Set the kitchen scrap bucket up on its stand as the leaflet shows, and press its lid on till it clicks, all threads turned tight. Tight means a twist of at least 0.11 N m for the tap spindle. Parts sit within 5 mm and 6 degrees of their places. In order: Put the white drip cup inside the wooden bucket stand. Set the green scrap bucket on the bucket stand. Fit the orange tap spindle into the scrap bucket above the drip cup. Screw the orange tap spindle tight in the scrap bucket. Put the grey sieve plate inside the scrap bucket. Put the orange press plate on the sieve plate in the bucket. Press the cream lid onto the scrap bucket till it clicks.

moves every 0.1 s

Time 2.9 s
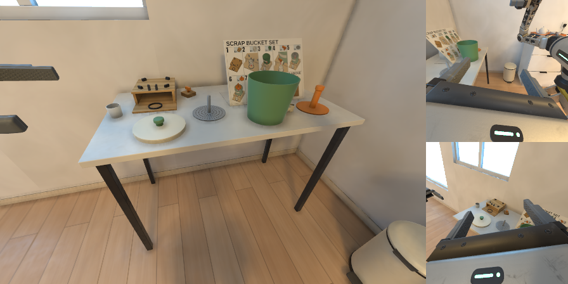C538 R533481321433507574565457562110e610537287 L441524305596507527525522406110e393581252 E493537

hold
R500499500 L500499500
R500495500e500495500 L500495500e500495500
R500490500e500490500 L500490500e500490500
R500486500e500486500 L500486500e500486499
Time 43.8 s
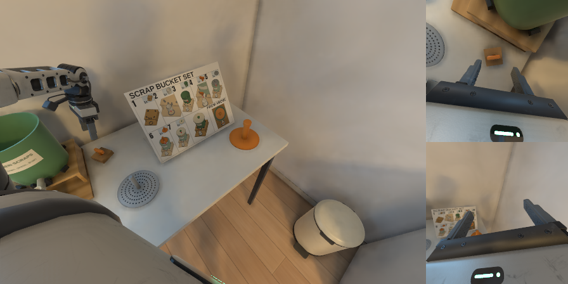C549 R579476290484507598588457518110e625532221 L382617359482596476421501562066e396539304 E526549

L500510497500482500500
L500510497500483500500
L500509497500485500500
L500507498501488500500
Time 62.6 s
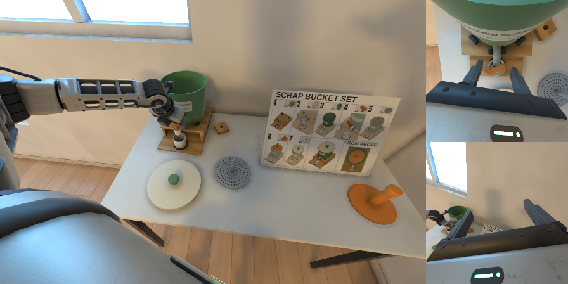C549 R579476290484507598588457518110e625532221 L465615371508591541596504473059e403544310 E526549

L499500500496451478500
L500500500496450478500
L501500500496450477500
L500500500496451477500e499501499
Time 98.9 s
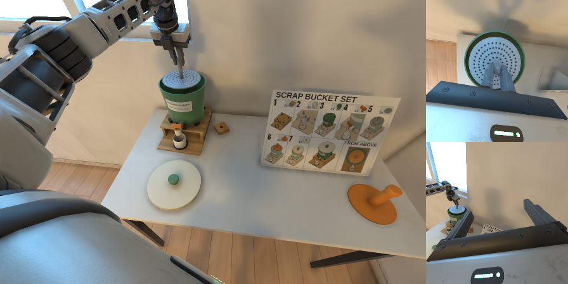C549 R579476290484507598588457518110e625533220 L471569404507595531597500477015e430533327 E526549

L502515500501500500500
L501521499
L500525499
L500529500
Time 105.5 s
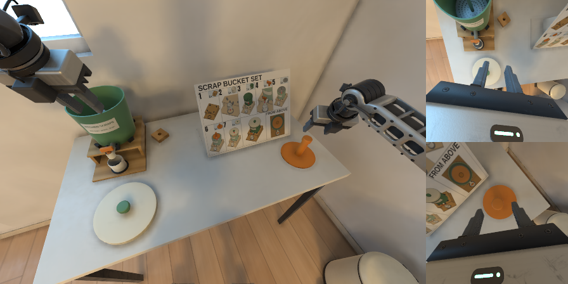C549 R594608354508592538598500481062e614565265 L434558322500594534600500500035e378531264 E500549

R500506501
R500514503
R500521504500500501500
R501524504
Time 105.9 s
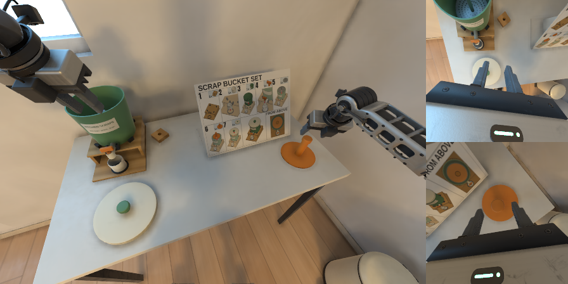C549 R594613355507592538598500481062e612567266 L434558322500594534600500500035e378531264 E500549

R501525504
R500523505
R501518504
R501513502
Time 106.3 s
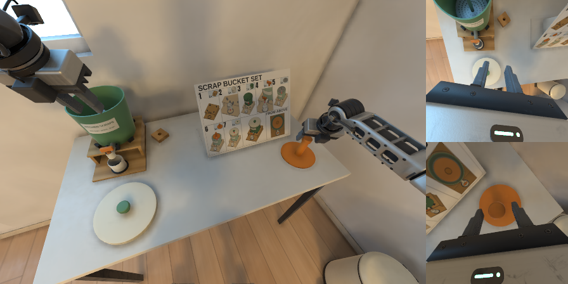C549 R595624357507592538598501481062e610570266 L434558322500594534600500500035e378531264 E500549

R500507501
hold
hold
hold
R500500500500500500465
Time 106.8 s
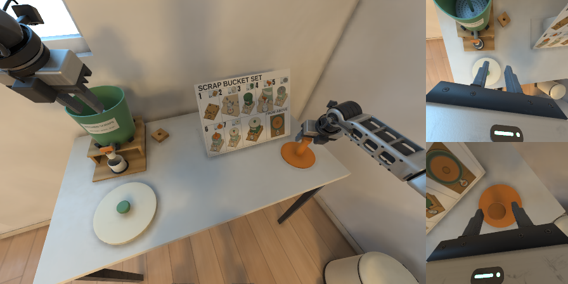C549 R595625358507592538598501481062e609570267 L434558322500594534600500500035e378531264 E500549

hold
hold
hold
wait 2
R500491500
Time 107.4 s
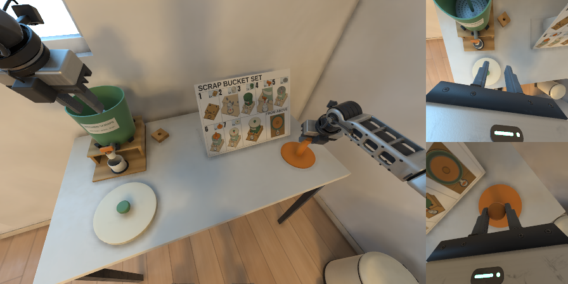C549 R595625358507592538598501481035e609570267 L434558322500594534600500500035e378531264 E500549

R500481501
R497469505
R493460509
R491454512
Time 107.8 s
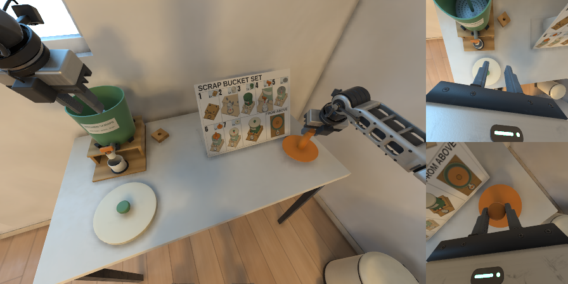C549 R594615359507592538598500481035e610567269 L434558322500594534600500500035e378531264 E500549

R490452513
R490452513
R490452514
R490452514
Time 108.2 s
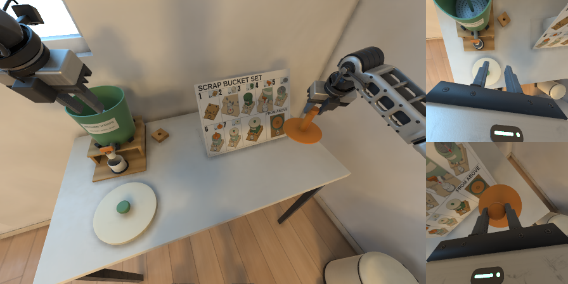C549 R589591365507592538598500481035e607560278 L434558322500594534600500500035e378531264 E500549

R489452514
R489452514
R489452514
R489452515
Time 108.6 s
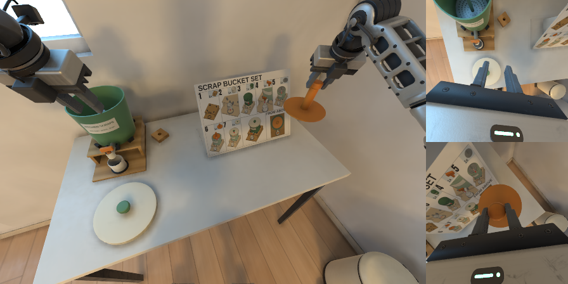C549 R584570371507592538598500481035e601550288 L434558322500594534600500500035e378531264 E500549

R490453515501499500500
R490455513
R491459512
R493469509
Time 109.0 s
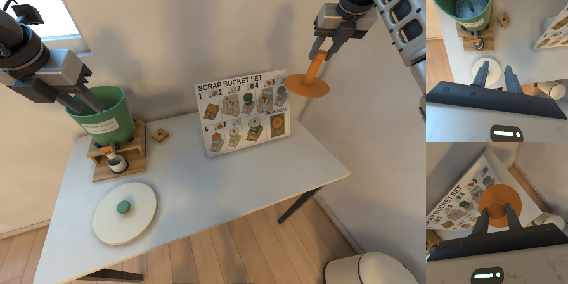C549 R580550377507592539598501482035e593537296 L434558322500594534600500500035e378531264 E500549

R496480506
R499490503
R500497501
hold
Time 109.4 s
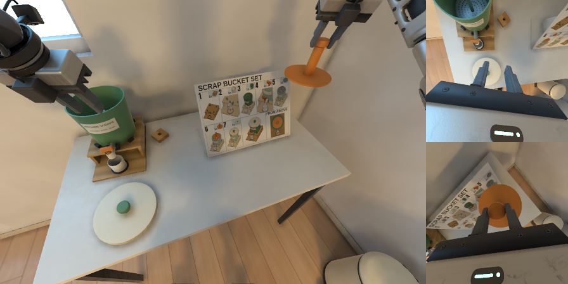C549 R579545379507592539598501482035e590532298 L434558322500594534600500500035e378531264 E500549

hold
B500500502
B500500508
B500500518
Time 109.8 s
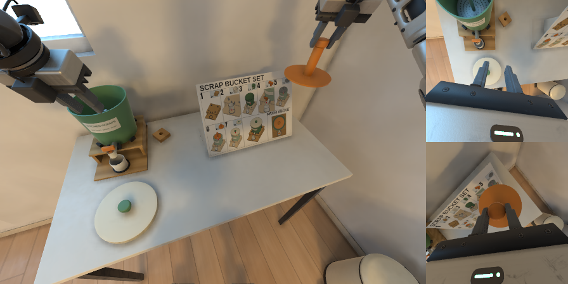C549 R579545379507592539598501482035e590532297 L434558322500594534600500500035e378531265 E500549

B500500528
R498499500 L499500499 B500500537
B500500545
B500500552
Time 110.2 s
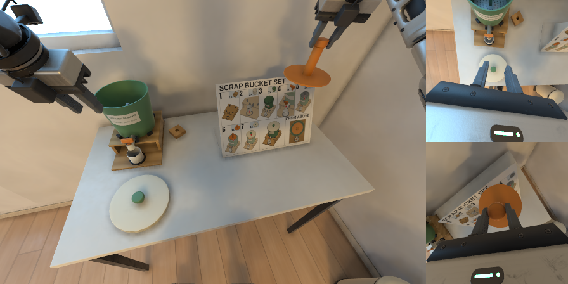C549 R579545379507592539598501482035e591532296 L434558322500594534600500500035e379531266 E500549

B500500559
R499500501 B500500565
L499500499 B500500570
R499499500 B500500574
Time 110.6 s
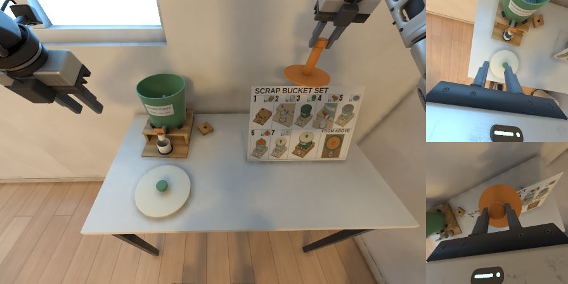C549 R578545379507592539598501482035e592532295 L434558321500594534600500500035e379531267 E500549

B500500577
L500500500 B500500579
B500500580
B500500580
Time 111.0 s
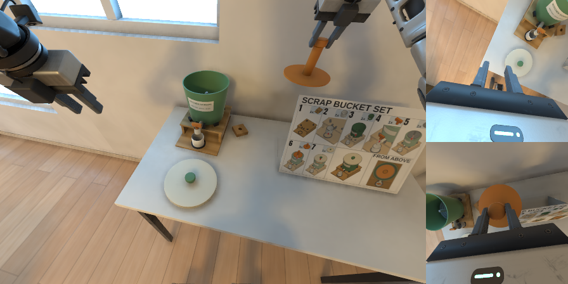C549 R578545379507592539598501482035e589532298 L434558321500594534600500500035e378531263 E500549

B500500579
B500500576
B500500572
B500500567
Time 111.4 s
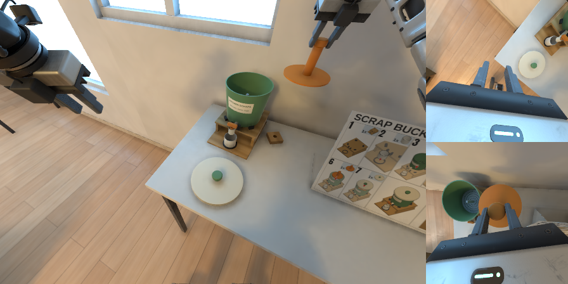C549 R578545379507592539598500482035e591532296 L434558321500594534600500500035e379531267 E500549

B500500561
B500500555
B500500548
R501500499 L501500500 B500500539
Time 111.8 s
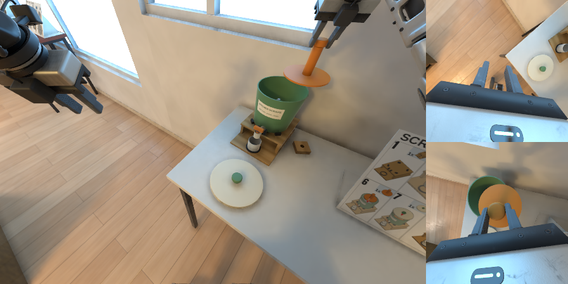C549 R578545379507592539598500482035e589532298 L434558321500594534600500500035e378531264 E500549

B500500530
B500500522
R501499500 B500500513
R502499499 L501500501
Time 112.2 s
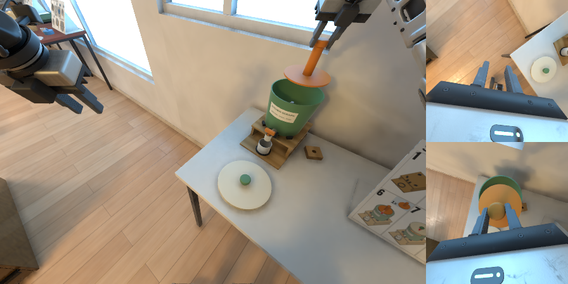C549 R579545379507592539598500482035e590532298 L434558321500594534600500500035e378531264 E500549

Re502500499 Le500496500
R501500500e498502501
hold
hold
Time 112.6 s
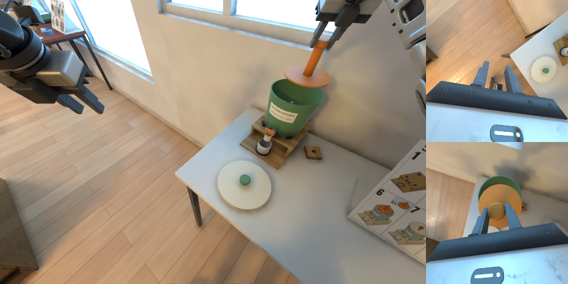C549 R579545379507592539598501482035e589533298 L434559322500594534600500500035e378531264 E500549

hold
hold
R501507505
R501516510
R502526515
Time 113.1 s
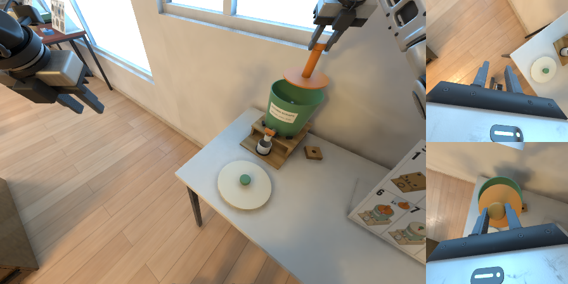C549 R579547381507592539598501482035e588534298 L434558322500594534600500500035e378531264 E500549

R504532517
R503529512
R501520506500500500500
R501509502
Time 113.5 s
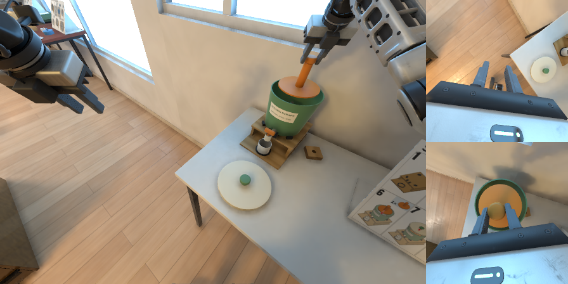C549 R580560386507592539598501482035e586537299 L434559322500594534600500500035e378531264 E500549

R500502501
hold
hold
hold
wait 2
